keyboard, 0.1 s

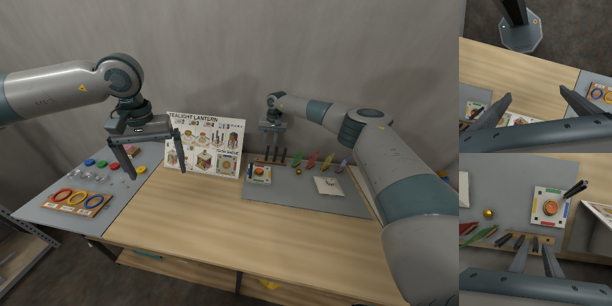R 207 507 682, 0 100 0, -98 0 19, 34. L -208 331 332, 0 100 0, -98 0 -21, 128. Base. Camera 612, 0 62 78, 100 0 0

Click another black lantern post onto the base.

R> x34
